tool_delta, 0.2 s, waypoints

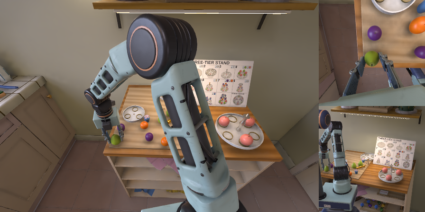R -224 574 391, 0 100 0, 97 0 24, 49. Base. Camera 620, 0 67 74, 100 0 0

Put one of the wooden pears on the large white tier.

R500500491500500500490
